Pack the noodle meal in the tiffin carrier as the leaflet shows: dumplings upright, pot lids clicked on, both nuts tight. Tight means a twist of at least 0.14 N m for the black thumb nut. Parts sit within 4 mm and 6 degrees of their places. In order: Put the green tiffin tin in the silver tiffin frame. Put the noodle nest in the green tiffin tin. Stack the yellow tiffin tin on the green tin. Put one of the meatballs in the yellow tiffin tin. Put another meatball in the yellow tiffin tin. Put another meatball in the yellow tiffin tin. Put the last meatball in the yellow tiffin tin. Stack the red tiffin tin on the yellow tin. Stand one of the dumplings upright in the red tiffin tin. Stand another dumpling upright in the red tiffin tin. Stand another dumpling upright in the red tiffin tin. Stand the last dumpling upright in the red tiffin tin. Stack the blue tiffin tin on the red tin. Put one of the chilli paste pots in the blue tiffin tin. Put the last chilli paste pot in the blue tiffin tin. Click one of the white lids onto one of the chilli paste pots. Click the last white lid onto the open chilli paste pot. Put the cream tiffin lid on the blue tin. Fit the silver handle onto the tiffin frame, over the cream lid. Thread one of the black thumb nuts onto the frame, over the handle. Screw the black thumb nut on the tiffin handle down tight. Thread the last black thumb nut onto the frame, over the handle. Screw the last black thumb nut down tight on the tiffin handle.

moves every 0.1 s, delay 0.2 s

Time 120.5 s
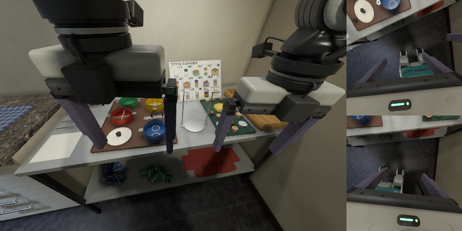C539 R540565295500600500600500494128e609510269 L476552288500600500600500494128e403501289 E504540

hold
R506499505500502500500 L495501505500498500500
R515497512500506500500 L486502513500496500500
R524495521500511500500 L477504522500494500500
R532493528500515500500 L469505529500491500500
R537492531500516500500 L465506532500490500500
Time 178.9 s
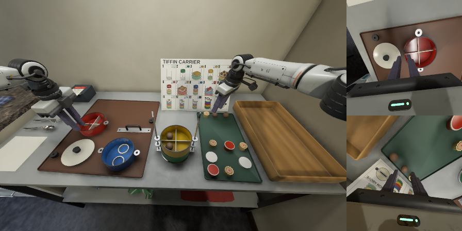C545 R558613375492599509422500437046e587535298 L387607338500600500507500600022e368531266 E500545

R499519501
R500511500
R500503500
hold
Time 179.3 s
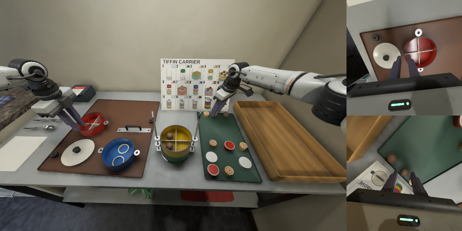C545 R557621375492599509422499437046e585539299 L387607338500600500507500600022e368531266 E500545

hold
R500500500500500500481
hold
hold
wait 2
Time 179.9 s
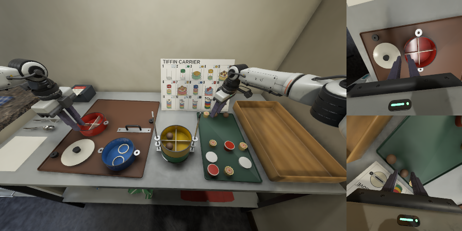C545 R557622375492599509422500437046e585540299 L387607338500600500507500600022e368531266 E500545

hold
R500498500
R500488500500502500500
R500477500500505500500e503482497
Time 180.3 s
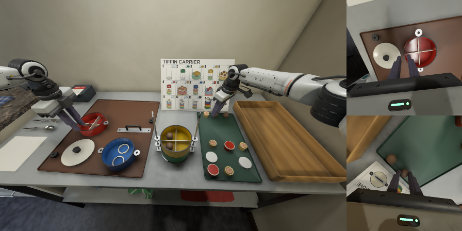C545 R557622375492599509422500437028e585540299 L387607338500600500507500600022e368531266 E500545

R498473497500512500500e504479498
R493475493500520499500e506480495
R484475485500523499500e507480495
R475474478500523500500e507479494
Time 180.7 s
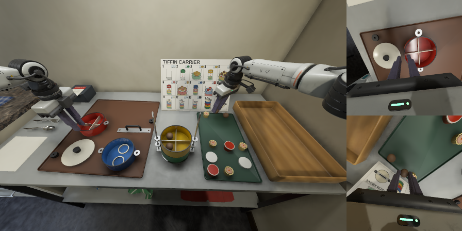C545 R557613374494599511414500449028e587534298 L387607338500600500507500600022e368531266 E500545

R470475474500523500500e503477494
R468477472499522500500e497476496
R469479472499523501500e495479497
R470479472499524501500
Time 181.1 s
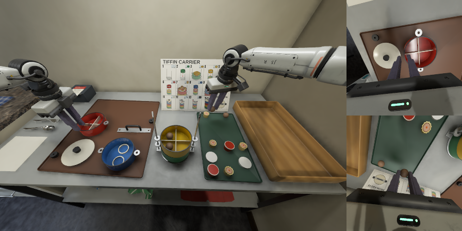C545 R545601364498599513402501482028e589524295 L387607338500600500507500600022e368531266 E500545

R470479472499524500500
R468479472499524500500
R467482470499524500500
R467485470499524500500
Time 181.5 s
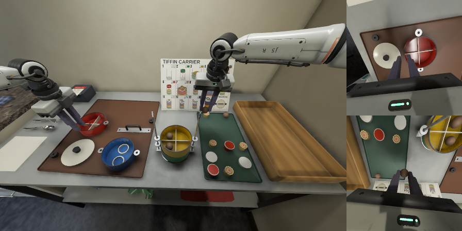C545 R531592351503599512402500518028e586514294 L387607338500600500507500600022e368531266 E500545

R469490471500524500500
R471497472500524500500
R472505473499524501500
R473511474499523501500
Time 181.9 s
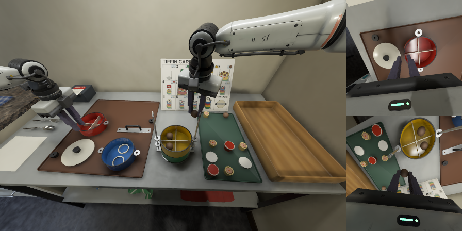C545 R517586338507599511415500553028e578506294 L387607338500600500507500600022e369531266 E500545

R479514479500519500500
R486515485500514500500
R492514492
R496511497
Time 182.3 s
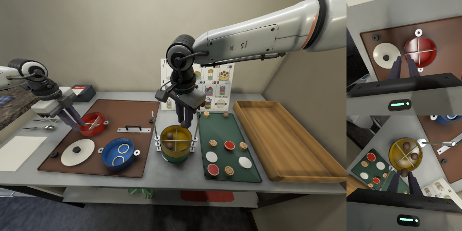C545 R507591328510599508436500577028e568504295 L387607338500600500507500600022e369531266 E500545

R499506499
R500503499
hold
R500500500500501500500
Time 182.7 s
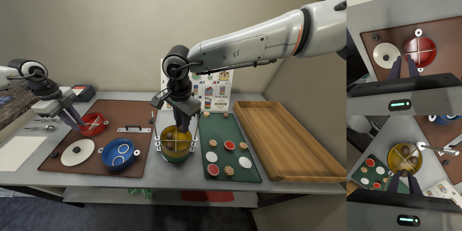C545 R505595326510599507438500579028e566506296 L387607338500600500507500600022e368531266 E500545

hold
hold
R501515501
R501529502e496511506
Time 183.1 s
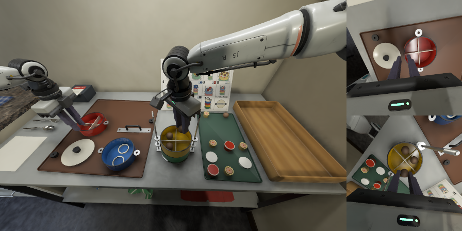C545 R505595326510599507439500579028e566506296 L387607338500600500507500600022e368531266 E500545

R501527501e496509505
R500517501
R500508499
R500502500
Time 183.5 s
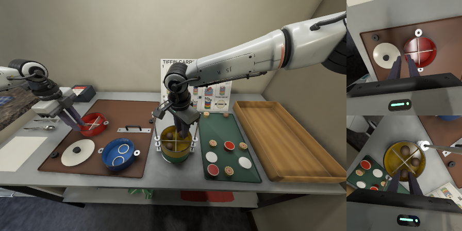C545 R506606327510599507439500579028e564510298 L387608338500600500507500600022e368531266 E500545

hold
hold
R500500500500500500504
hold
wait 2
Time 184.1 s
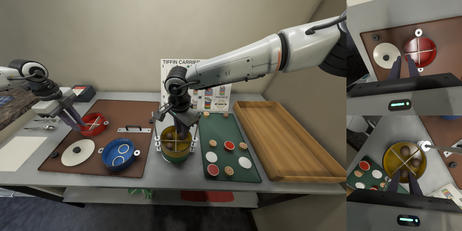C545 R505607327510599507439500579028e564511299 L387608338500600500507500600022e368531266 E500545

R500496500
R500480500
R500466500
R500476500
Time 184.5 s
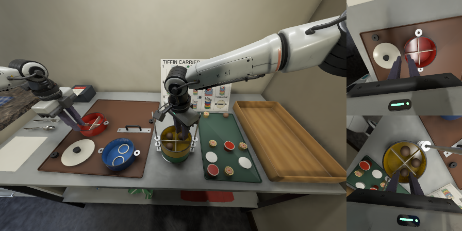C545 R505606327510599507439500579032e564510299 L387608338500600500507500600022e368531266 E500545

R500492500
hold
hold
R507497510500503501514
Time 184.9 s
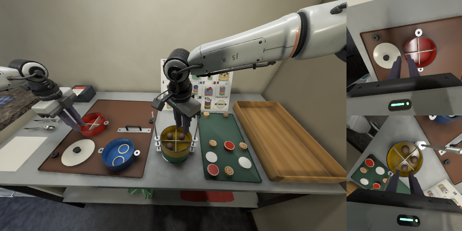C545 R505597327510599507439500579032e566506297 L387607338500600500507500600022e368531266 E500545

R515493521499506503500
R524490531498509504500
R532490537499512505500
R537496537499513505500
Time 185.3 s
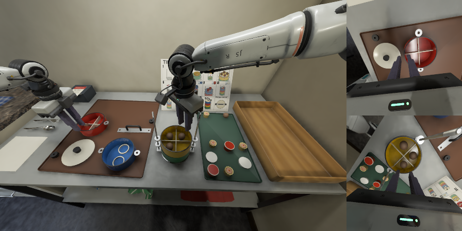C545 R509595331508599506443499582043e569507297 L387608338500600500507500600022e369531266 E500545

R540502535498513505500
R542509531499513505500
R544515526499512505500
R545517524499512505500
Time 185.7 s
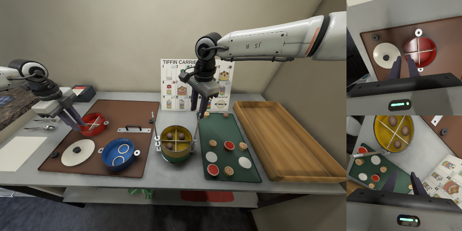C545 R525593347501600502460498592046e578512296 L387607338500600500507500600022e368531266 E500545

R545519523499512505500
R545520523499512504500
R544519523499512504500
R544519522499512504500
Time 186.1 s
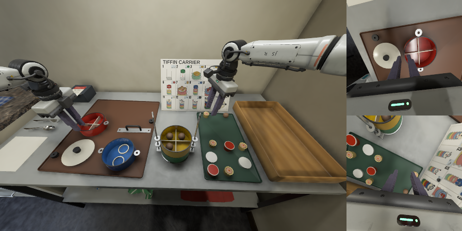C545 R545600358493600501478498598046e588520295 L387607338500600500507500600022e368531266 E500545

R543518522499512504500
R536515519500510504500
R527512514500507503500
R518508510500505501500
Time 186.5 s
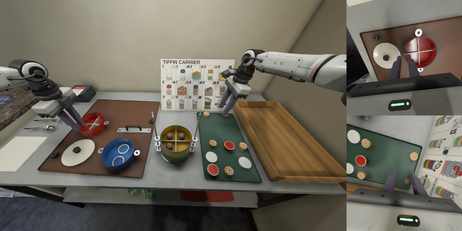C545 R565609368486599500497500600046e590530296 L387607338500600500507500600022e368531266 E500545

R510504507500503500500
R505502504
R502501501501501500500
hold
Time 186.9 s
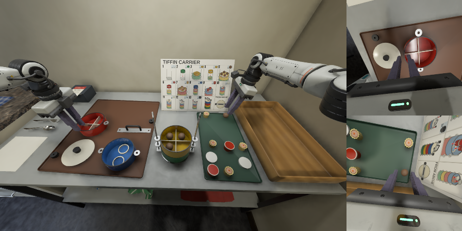C545 R574613373483598500505501600046e586536298 L387608338500600500507500600022e368531266 E500545

hold
hold
R501510501
R502520501
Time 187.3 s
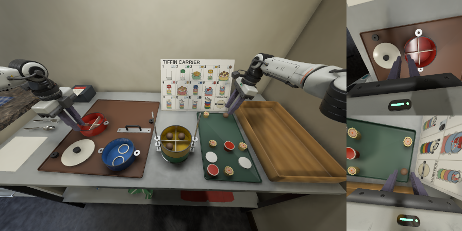C545 R574613373483598501506500600046e587536298 L387607338500600500507500600022e368531266 E500545

R501522500
R500519500
R500511500
hold
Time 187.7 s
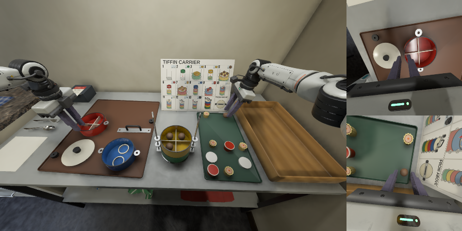C545 R575620373483598501506500600046e585540298 L387608338500600500507500600022e368531266 E500545

R500500501
hold
hold
R500500500500500500481
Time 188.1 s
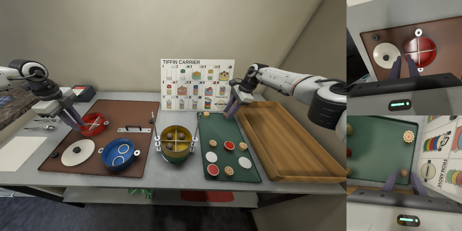C545 R575623373483598501506500600046e585542299 L387607338500600500507500600022e368531266 E500545

hold
hold
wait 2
R500500500500500500497
R499498500500499500500
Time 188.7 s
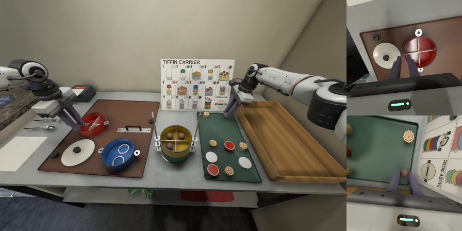C545 R574623373483598501506500600028e585542299 L387608338500600500507500600022e368531266 E500545

R496490498500496500500
R489480494500491500496
R478475487499482500509
R467474482499472500500
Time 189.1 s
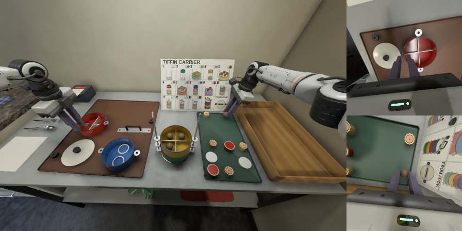C545 R573620373483598501501499600028e585541299 L387608338500600500507500600022e368531266 E500545

R462475480500468500500e500478498
R461476479500468500500
R462477478499467500500
R462477479499467501500
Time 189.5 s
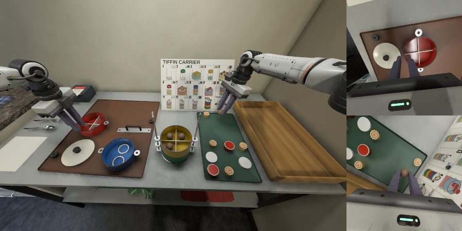C545 R559608365485599494460500592028e587531297 L387608338500600500507500600022e369531266 E500545

R462476480499468501500
R462477479499468500500
R462477479500468500500
R463478480500468500500
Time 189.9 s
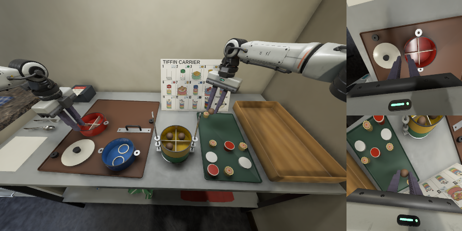C545 R541598356490599486420500560028e583525298 L387607338500600500507500600022e368531266 E500545

R465481478499467500500
R467485475499467501500
R470490471500468501500
R473494468500468500500e491490499
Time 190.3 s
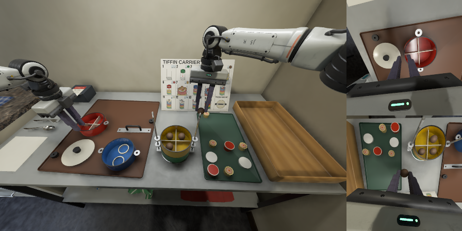C545 R525589346498599483401501513028e575519299 L387607338500600500507500600022e369531266 E500545

R475500465499468500500e491491499
R477505461499468500500
R479508459499468501500
R481510460499470501500
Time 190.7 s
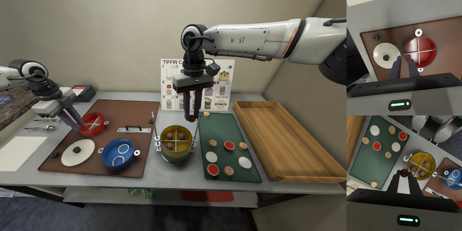C545 R513587331507598484407501463028e570515299 L387607338500600500507500600022e369531266 E500545

R486512468499475500500
R490512479500482500500
R494512488499491500500
R498511495
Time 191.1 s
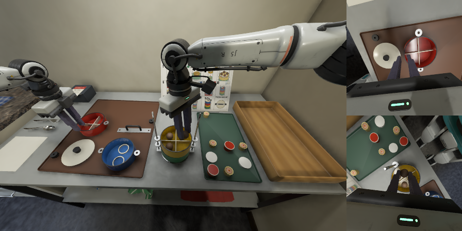C545 R506592316513598488431501428028e568515300 L387607338500600500507500600022e369531266 E500545

R500507499500500501500
R500502500
R500500500
hold
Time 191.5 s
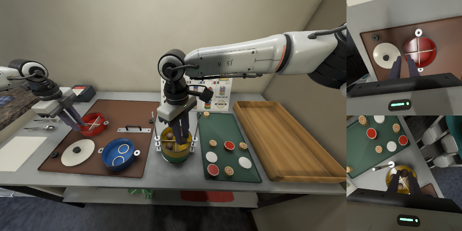C545 R505596313513599489435500424028e567517300 L387607338500600500507500600022e368531266 E500545

hold
R500516501
R499530501
R499527501
R500516501
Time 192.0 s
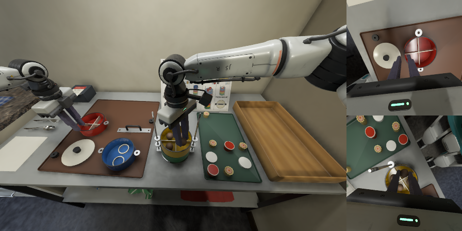C545 R505601313513598488435500424028e567518301 L387607338500600500507500600022e368531266 E500545

R500507500
hold
hold
hold
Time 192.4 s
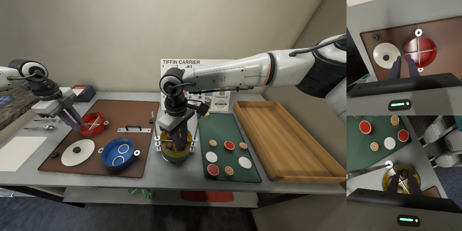C545 R504607314513599489434500424028e566523302 L387607338500600500507500600022e368531266 E500545

R500500500500500499510
R500500500500500499504
R500500500500500500500
hold
hold
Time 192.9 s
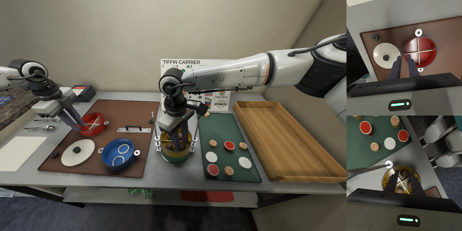C545 R504607314514598489434500424038e566523302 L387607338500600500507500600022e369531266 E500545

hold
hold
hold
R500490500 L500506500
R500471500 L501517500
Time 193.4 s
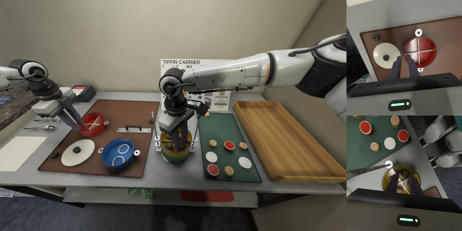C545 R504607314513598489434500424032e566523302 L387607338500600500507500600022e368531266 E500545

R500468500 L501524500
R500484500 L501525499e501505502
R500497500 L500519500e501501501
Le500502500
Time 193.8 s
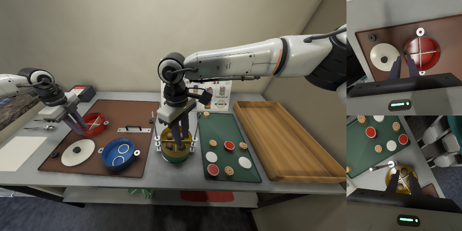C545 R504597314513599489435500424032e567518301 L387615338500600500507500600022e369533267 E500545

L500501500
hold
hold
R500500500500500500515 L500500500500500500478
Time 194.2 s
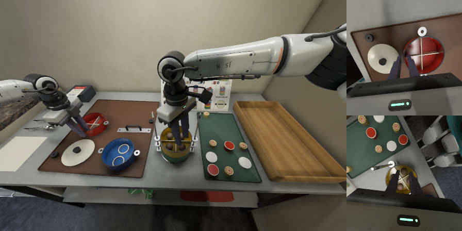C545 R504597314513598489434500424032e567518301 L387619338500600500507500600022e369534268 E500545

hold
hold
hold
hold
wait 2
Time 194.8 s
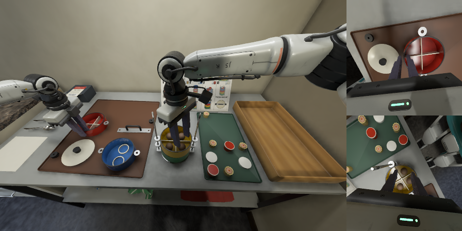C545 R504597314513598489434500424047e567518301 L387619338500600500507500600007e369534267 E500545

hold
R503498506 L500493500
R509496516501501501500 L500481500
R516493526501501502500 L508470502
R523490535502501502500 L522463504
